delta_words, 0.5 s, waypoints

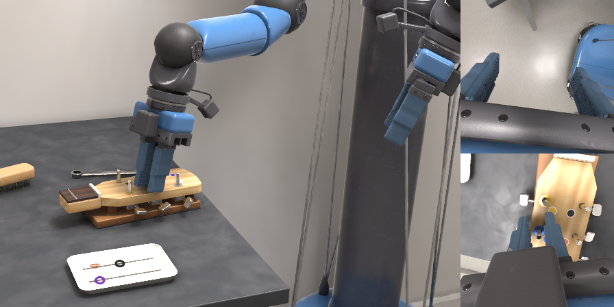R -108 499 1143, -18 96 -20, -74 0 67, 21. L 262 365 1070, -39 92 -5, 20 13 97, 94. Camera 560, 2 36 93, 100 -5 0

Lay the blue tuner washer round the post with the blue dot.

R right 6 up 48 away 7 open 40 L right 0
